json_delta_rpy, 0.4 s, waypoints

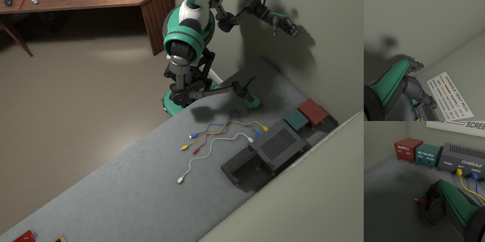R 468 -155 -2, 28 41 -87, 83 -56 0, 1, tips 18 34 106, 19 56 108, 7 44 66, -9 40 58, -21 40 54. L 476 9 436, 50 -86 -12, -85 -51 11, 96, tips 15 12 123, 21 -106 124, 4 -106 125, -13 -107 122, -28 -104 102. Base. Camera 324 -968 1465, -17 35 -92, 95 32 -6

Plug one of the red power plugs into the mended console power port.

{"right": {"position": {"x": 7.1, "y": -12.1, "z": 44.1}, "rotation": {"roll": 2.1, "pitch": 0.0, "yaw": -11.9}, "grip": 0.00, "thumb": {"thumb_x": -0.1, "thumb_y": 4.0, "thumb_z": -2.0}, "index": {"index_x": 1.0, "index_y": -6.0, "index_z": -3.0}, "middle": {"middle_x": 0.0, "middle_y": 1.0, "middle_z": -2.7}, "ring": {"ring_x": -1.0, "ring_y": 1.0, "ring_z": -1.3}, "little": {"little_x": -0.4, "little_y": 1.9, "little_z": -2.2}}, "left": {"position": {"x": -0.1, "y": 0.0, "z": 0.1}}}
